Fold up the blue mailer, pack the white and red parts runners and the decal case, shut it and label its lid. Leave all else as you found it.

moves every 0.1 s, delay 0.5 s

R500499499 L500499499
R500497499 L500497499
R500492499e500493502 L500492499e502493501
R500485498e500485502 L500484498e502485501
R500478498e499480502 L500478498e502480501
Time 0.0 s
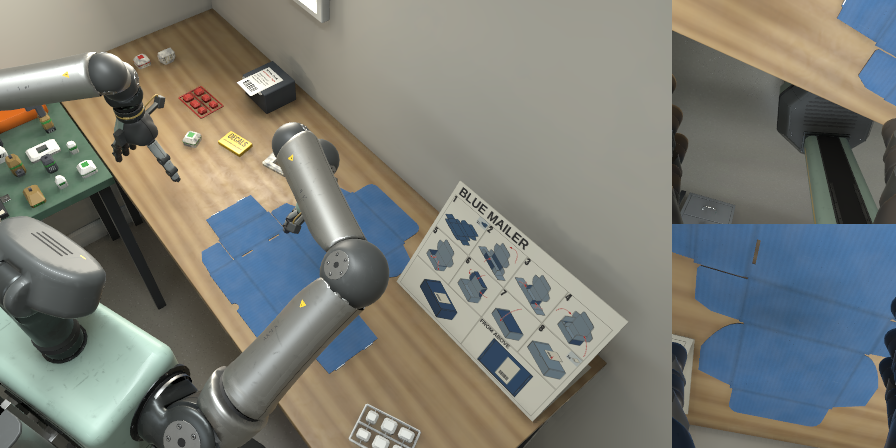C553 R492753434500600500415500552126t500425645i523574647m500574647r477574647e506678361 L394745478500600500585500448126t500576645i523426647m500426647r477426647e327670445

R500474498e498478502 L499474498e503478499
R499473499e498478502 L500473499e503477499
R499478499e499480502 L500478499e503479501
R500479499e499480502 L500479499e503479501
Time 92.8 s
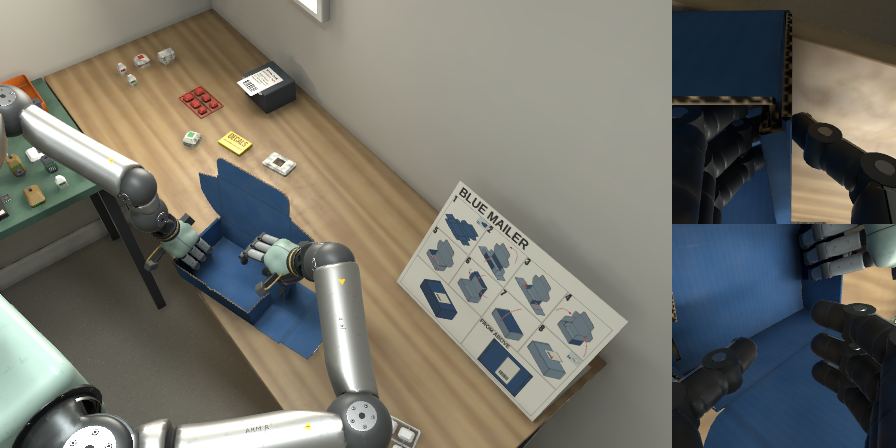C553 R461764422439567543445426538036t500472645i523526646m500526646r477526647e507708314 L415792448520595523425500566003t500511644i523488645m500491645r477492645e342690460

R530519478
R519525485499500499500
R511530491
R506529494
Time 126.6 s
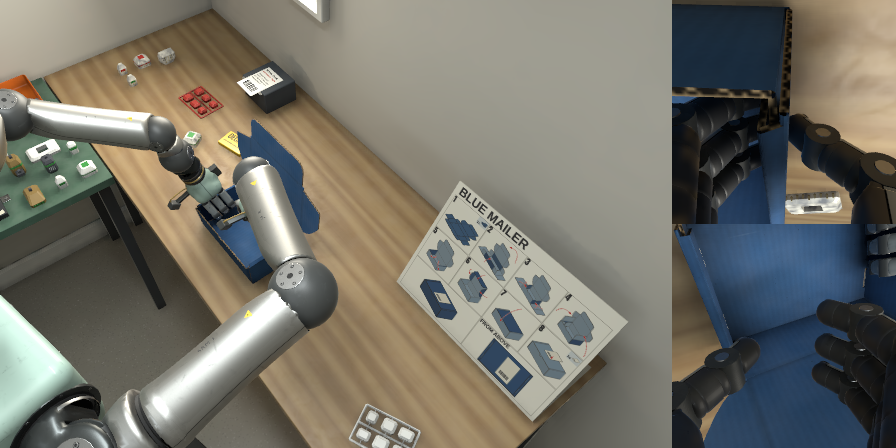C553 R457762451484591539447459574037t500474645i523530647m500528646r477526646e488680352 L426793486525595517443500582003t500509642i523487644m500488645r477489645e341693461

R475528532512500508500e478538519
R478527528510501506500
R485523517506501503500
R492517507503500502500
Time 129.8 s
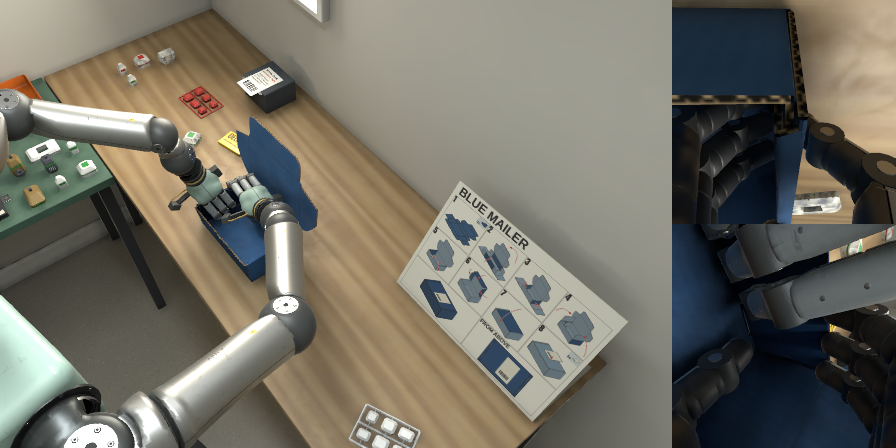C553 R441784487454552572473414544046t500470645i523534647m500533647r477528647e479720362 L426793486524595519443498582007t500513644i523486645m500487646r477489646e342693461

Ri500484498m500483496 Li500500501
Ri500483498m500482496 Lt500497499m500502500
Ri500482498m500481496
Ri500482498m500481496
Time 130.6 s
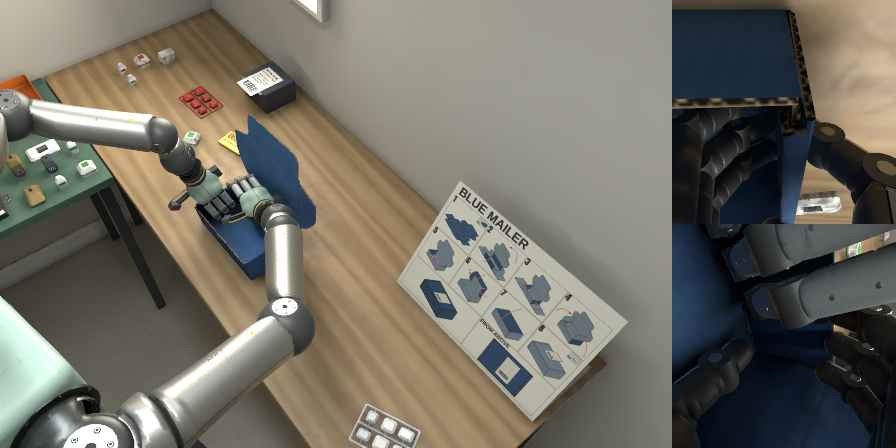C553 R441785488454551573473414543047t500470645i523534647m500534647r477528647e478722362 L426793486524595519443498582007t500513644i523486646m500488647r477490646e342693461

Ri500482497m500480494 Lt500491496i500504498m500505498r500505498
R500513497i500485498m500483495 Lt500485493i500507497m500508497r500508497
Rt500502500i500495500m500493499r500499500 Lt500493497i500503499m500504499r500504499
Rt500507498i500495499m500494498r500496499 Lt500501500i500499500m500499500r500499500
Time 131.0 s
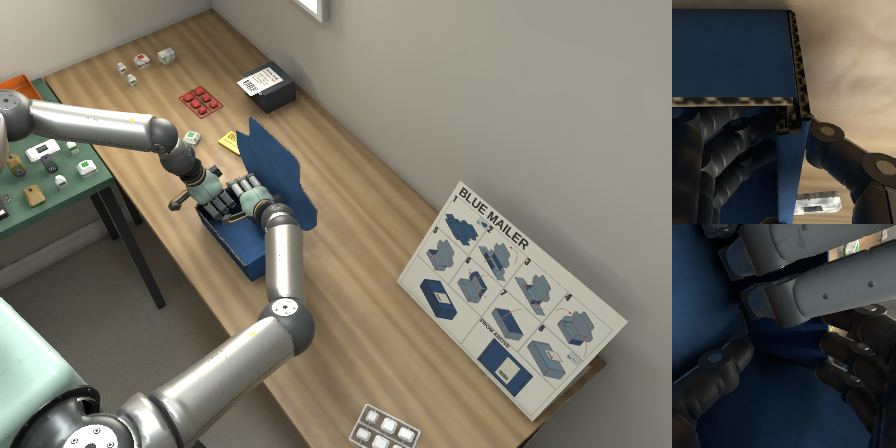C553 R441784488454550573473414542044t500470645i523531647m500531647r477528647e478721362 L426793486524595519443498582006t500513644i523486646m500488647r477490646e342693461

R501513497t500513497i500493499m500492498r500493499 Lt500502500i500498500
Rt500515496i500488498m500487497r500492498 Lt500502500i500498500m500498500r500498500
Rt500513496i500486498m500484497 Li500498501m500498500r500498500
Rt500491502i500492500m500492499r500505501 Lt500502500i500497501m500498500r500497500
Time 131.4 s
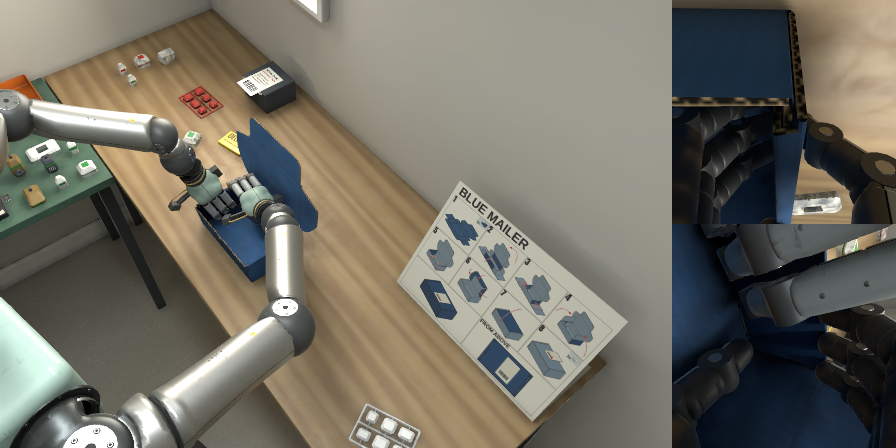C553 R441784488454550573473413542043t500470645i523530646m500530647r477528647e478721362 L426793486524595519443498582005t500511644i523487645m500489646r477490646e342693461

Ri500491500m500490499 Li500498500m500498500
Rt500488504i500489500m500488499r500506502 Lt500501500i500501500m500499500r500499500
Rt500494502i500486499m500486498 Lt500503500i500498500m500497500r500497500
Ri500484498m500483497 Lt500504500m500495500r500495500
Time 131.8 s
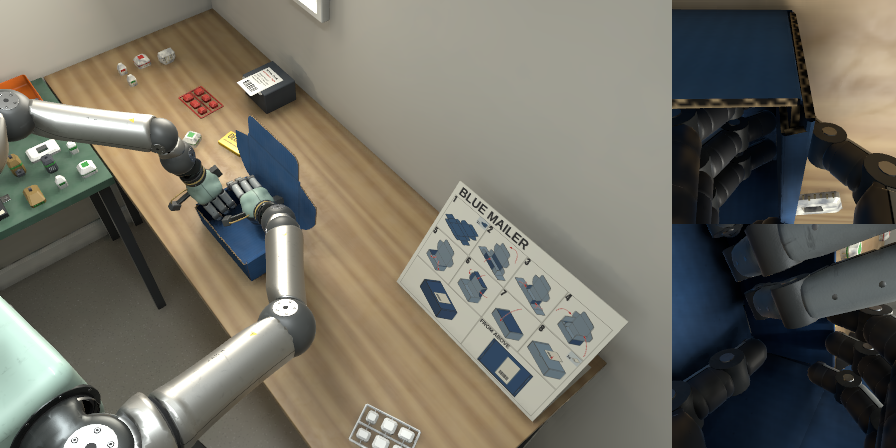C553 R441785487454551573473414543036t500482642i523534647m500535647r477522645e478722362 L426793486524595519443498582009t500514644i523485645m500487647r477489646e342693461

Ri500483498m500482496 Lt500504501
Ri500482498m500480496 Lt500502501i500500501m500499500r500497501
R501510497i500481498m500480496 Lt500504501i500497501m500497500r500496501
Ri500480497m500479495 Lt500504500i500496500m500497500r500496500
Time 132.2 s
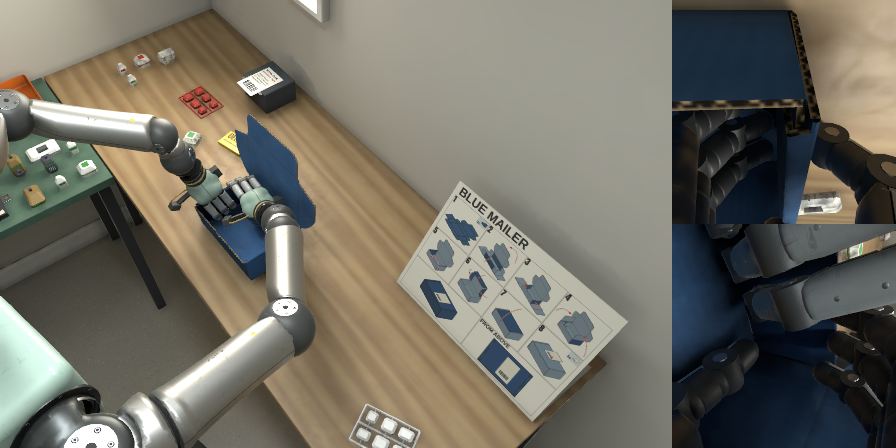C553 R441785487454551573473414543046t500473644i523536647m500536648r477527647e478722362 L426793486524595519443498582012t500516644i523484646m500485647r477487646e342693461

Ri500480497m500479495 Lt500504500
Ri500480496m500479494 Li500498500m500498500
Ri500480496m500479494
Ri500480496m500478494
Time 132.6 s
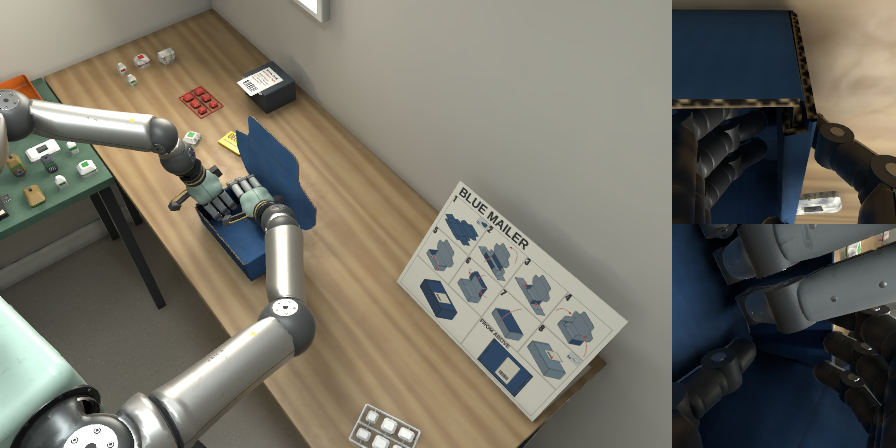C553 R441785487454551573473414543044t500472645i523533647m500534648r477527647e478722362 L426793486524595519443498582020t500519645i523482646m500482647r477482646e342693461

R500510497i500480496m500478494
R500506497t500499500m500479493
R500502497
R501499496t500500499i500483495m500481493r500499500
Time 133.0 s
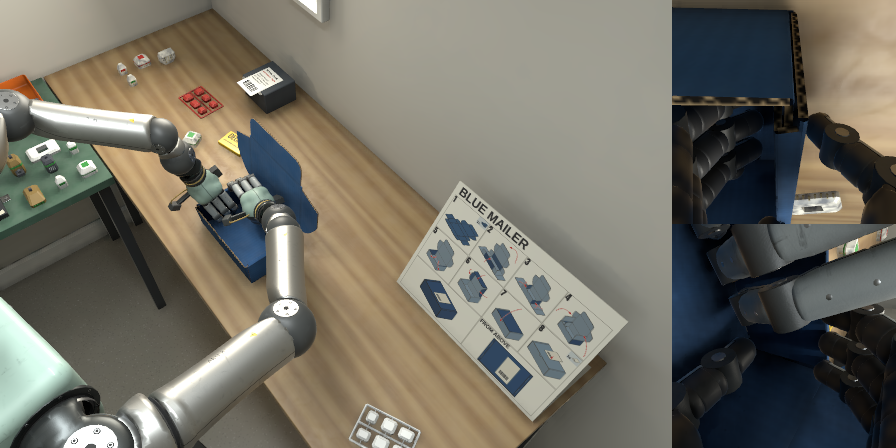C553 R442784487454550573473413542041t500472645i523530647m500530647r477527647e479722362 L426793486524595519443498582026t500523645i523478646m500479647r477479646e342693461

R501494497t500499500i500486496m500499500r500501500
R501491497m500514505
R501492497i500492497m500517505
Rt500499500i500498498m500513503
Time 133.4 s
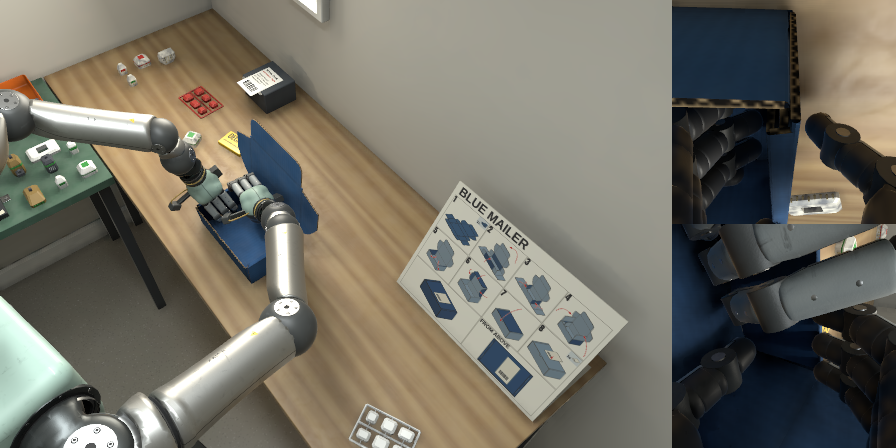C553 R441783488454551573473414543035t500472645i523525647m500525646r477527647e479721362 L426793486524595518443498582027t500523645i523478647m500478647r477479646e342693461

Ri500511502
Ri500514504
Ri500513504
Ri500507502
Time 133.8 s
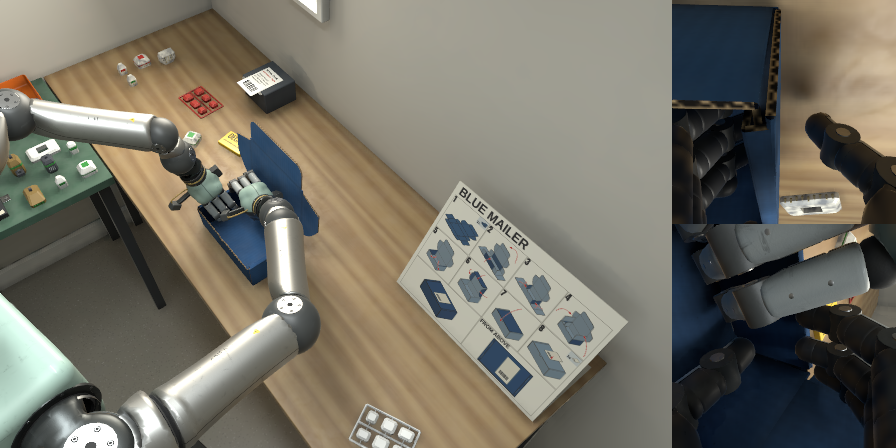C553 R442781487455553572472415545029t500471645i523514644m500518645r477528647e480718361 L426793486524595518443498582027t500523645i523478647m500478647r477479646e342693461

hold
L501499498
Ri500501500
L500499498
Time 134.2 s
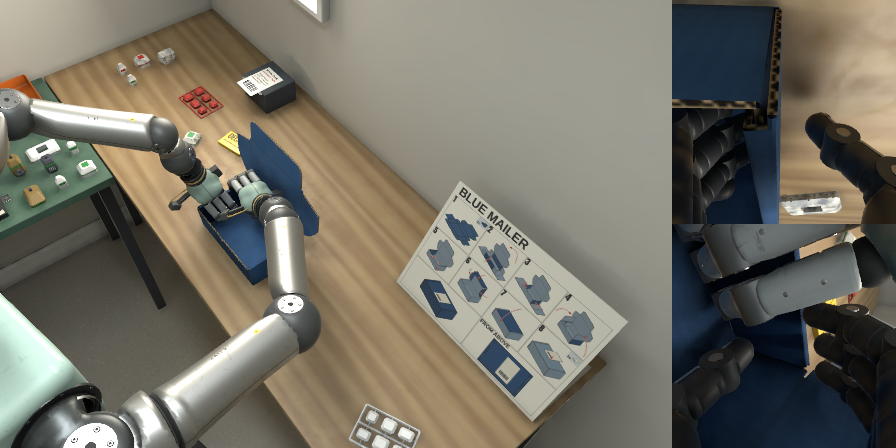C553 R442780487456553572472415545039t500471645i523523646m500527646r477528647e481718361 L426793486524595519443498582027t500523645i523478647m500478647r477479646e342693461

hold
hold
R505485483491498494500t500502500i500498500m500499500r500498500
R511471467482497488500t500504499i500497499r500497499e511448500
R515465459479497486500t500515496i500492498m500493499r500492498e507437500
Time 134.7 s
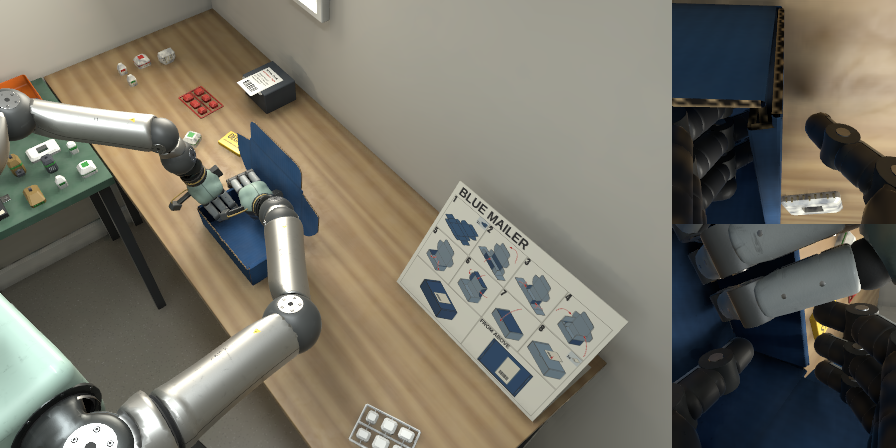C553 R442780487456553572472415545039t500471645i523528647m500528646r477528647e481718361 L426793486524595518443498582027t500523645i523478647m500478647r477479646e342693461

R515472457477497485500t500502500i500497500m500498500r500497500 L500496498t500501500m500499500r500499500
R518481457476498484500t500502500i500499500r500499500 L500483498
R520493457476499484500t500506499i500496500m500496500r500496500 L500470498i500499500
R522499455476499484500t500498501i500500501m500500501r500500501 L501463499e500481498
R523502454475500483500t500501500i500499500m500499500r500499500 L501465500499500502500e504481497
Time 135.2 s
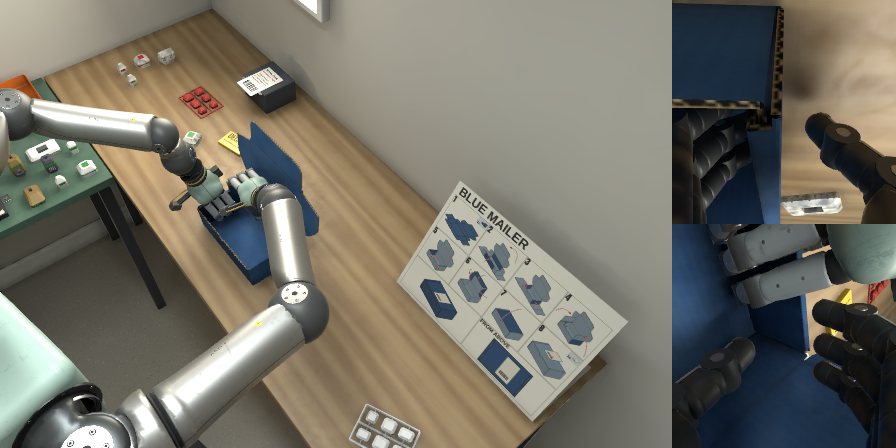C553 R445773478460569561462427557037t500472645i523526647m500527646r477526647e484707360 L426793486524595518443498582027t500523645i523478647m500478647r477479646e342693461

R523504456477500484500t500496501i500502500r500501500 L502475504495500506500e519486495
R521506461480500486500t500497501i500501500r500501500 L503486509492500511500e537492492
R516509472487500491500 L504494511490500514500e553495487
R511510482494500496500 L504498512488500515500e567497479
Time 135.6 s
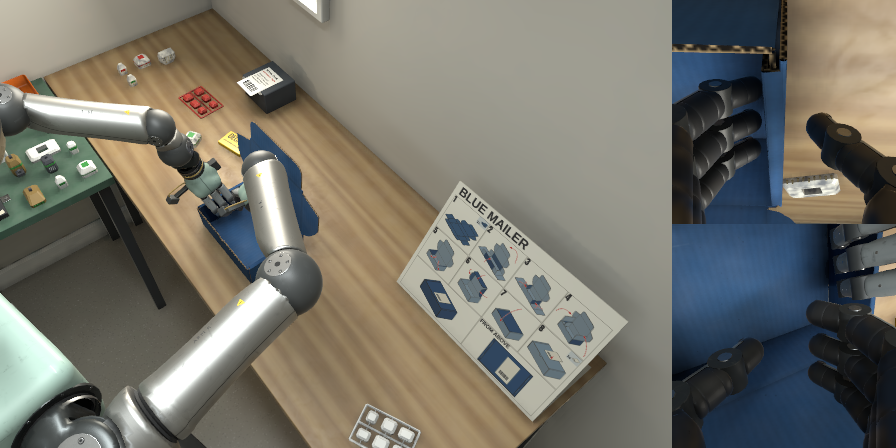C553 R453768459478592533447461575026t500479644i523522646m500523646r477522646e482686362 L426784486524595519443499582029t500524645i523478647m500478647r477478646e341689461

R507509489 L504497509491500512500e559502478
L503495503e533505487
L499497499499500501500e512503495
L496499499500500500500
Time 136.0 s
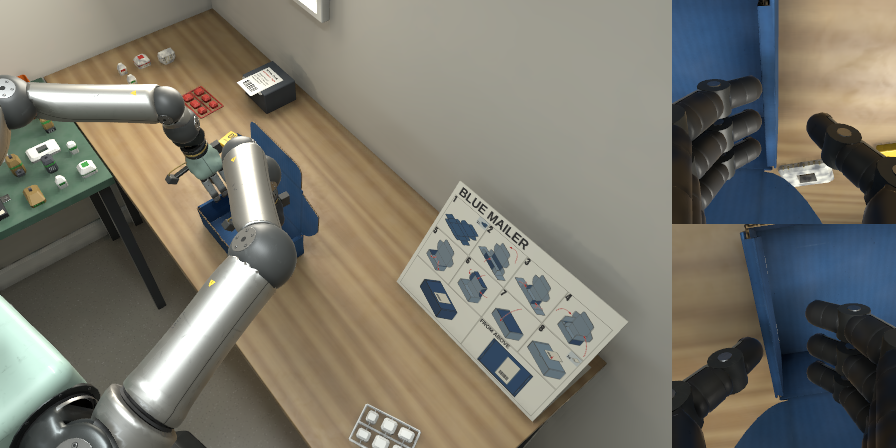C553 R462770442498600503443496582029t500477644i523523646m500523646r477522646e473677367 L427775488513599510443499582029t500524645i523477647m500477647r477478646e347683459

hold
R500500498
hold
L500500498
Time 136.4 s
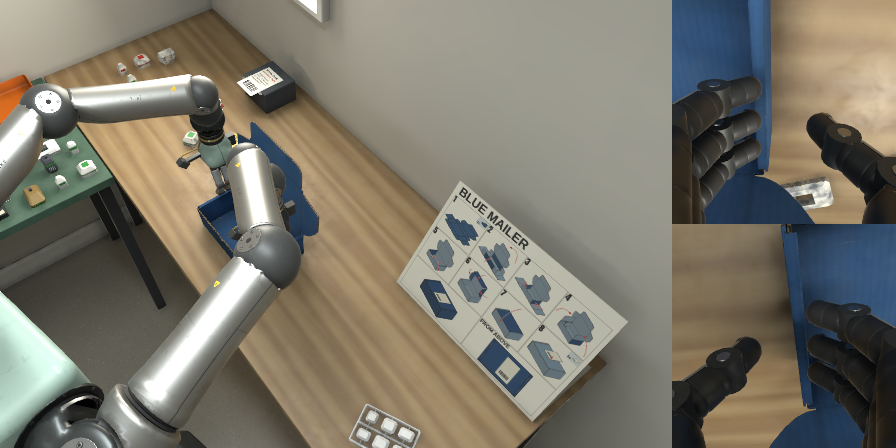C553 R465773439500600500443499582030t500476645i523523647m500523646r477523647e473678367 L428775492500600500443500582029t500524645i523477647m500477647r477478646e368682451

hold
hold
L500499498
hold
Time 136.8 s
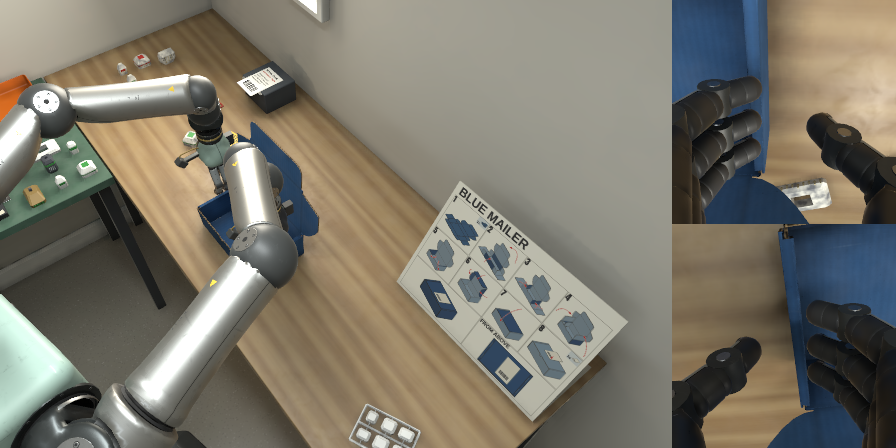C553 R464773439500600500443500582030t500476645i523523647m500523646r477523647e473678367 L427775492500600500443500582029t500524645i523477647m500477647r477478646e368682451

hold
R504501499500499500500 L498500497500498500500
R507503498499497499500 L496502497500496500500
R507506498499496499500 L496504497500496500500
R505507499500497500500 L497506497500497500500
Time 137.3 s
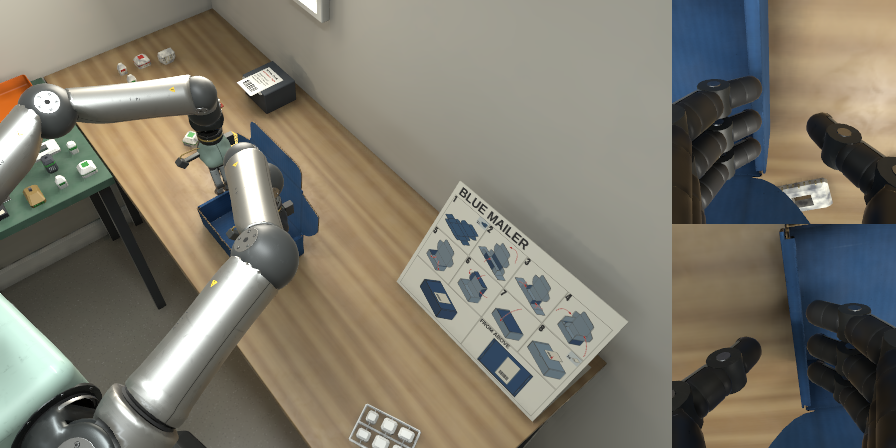C553 R464773438500600500443500582030t500476645i523523647m500523646r477523647e473678367 L428775492500600500443500582029t500524645i523477647m500477647r477478646e368682451

R503508498 L498508498
R501509498 L499509498
R500511498 L499511499
R501514498m500500501 L499514499r500499501
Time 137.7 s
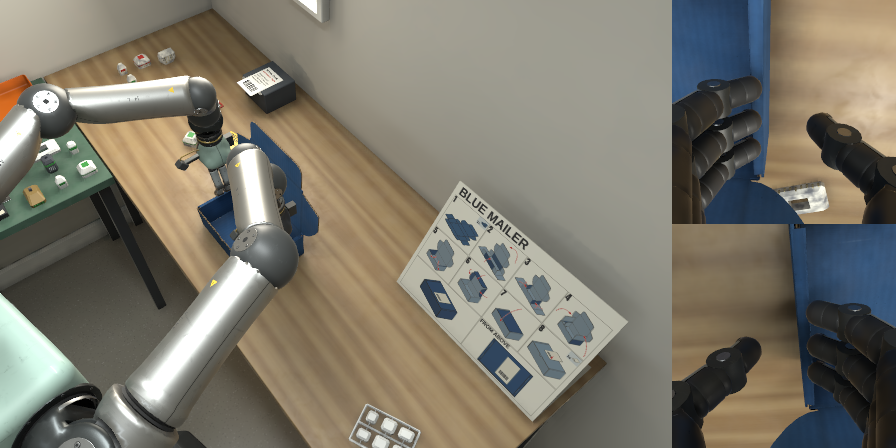C553 R466774438501600499440501580030t500476645i523523647m500523646r477523647e473678368 L427776491500600500440500580029t500524645i523477647m500477647r477478646e367682452

R501513497 L498515500i500498501m500498501r500498501
Rm500501502 L498515500i500497502m500497502r500497502
R501512497i500502501 Lm500496502r500496502
Ri500502502 Li500496503
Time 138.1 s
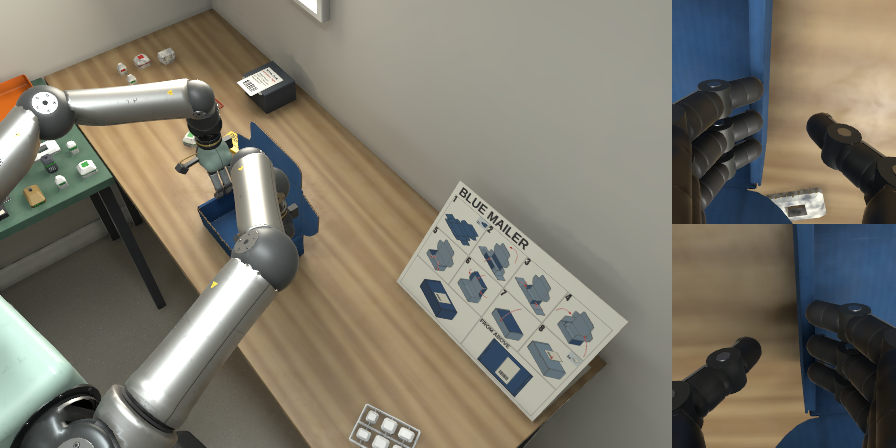C553 R467777439500600500439500579029t500476645i523522646m500523646r477523646e473680368 L427778491500600500439501579028t500524645i523478646m500479646r477478646e366684452

Rm500502502r500501502 Li500495503m500495503r500495503
Lm500494503
R501512497r500502502 Li500495503r500494503
R501514497i500503502 L498514500i500495503m500494503
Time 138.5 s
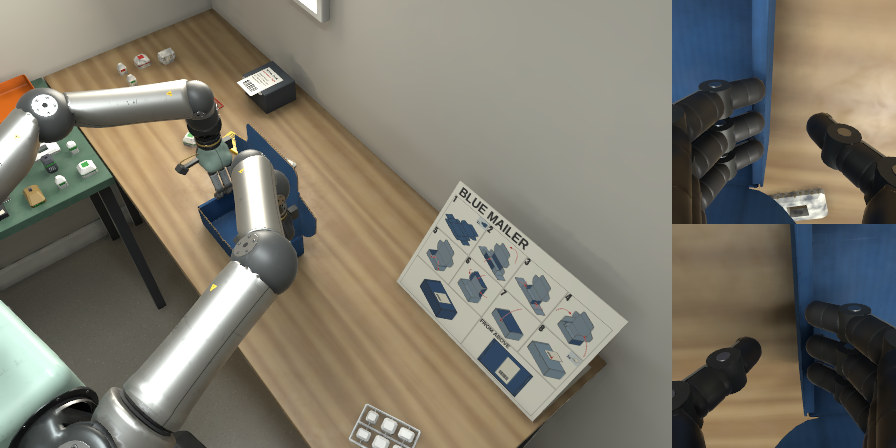C553 R467778439500600502439499579029t500476645i523522646m500522646r477522646e473681368 L427778491501600499439502579027t500524645i523479645m500480645r477480645e367685452

R501515497m500503502 Li500495503
Rm500504502r500503502 Li500495503r500494503
Ri500504502 Lm500494502r500495502
Rr500504502 Lr500495502
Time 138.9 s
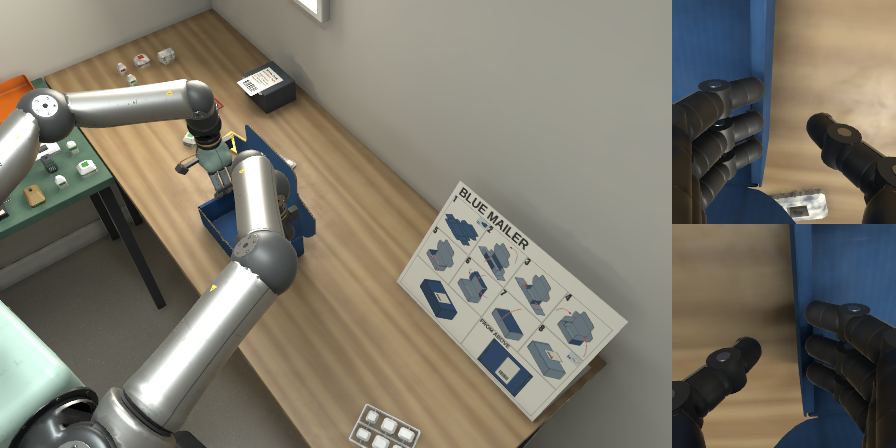C553 R467778439500600502439498579028t500476645i523522646m500522646r477522646e473681368 L427778491502600499439502579028t500524645i523478646m500479646r477479646e367685452

Ri500505502m500505502 Lm500494502
R501512497 L499512499
R501500497m500505503r500505503 L499500499i500495502r500494502
R501487498m500505502 L499487499
R500475498i500503501m500504501e493482500 L499474498502500501500
